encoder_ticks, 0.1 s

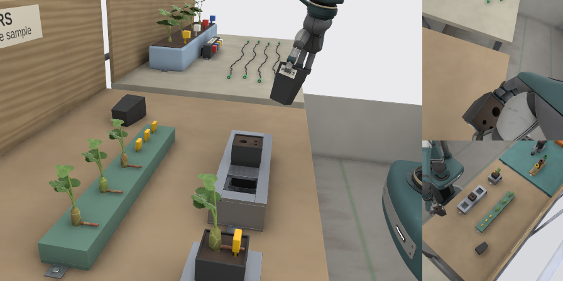R joints 47 -6 119 58 68, 352 -254 983, 35 44 -83, -26 -80 -54, 53, tips 15 13 124, 21 81 125, 4 81 125. Torso joints 490. Base. Camera 372 654 1199, 16 -90 -41, -98 -20 5
2578,1978,3396,2704,2823,53,15,13,124,21,81,125,4,81,125,490,0,0,2048

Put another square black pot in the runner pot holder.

2586,1975,3382,2703,2647,38,16,27,123,21,70,124,4,73,124,490,0,0,2048
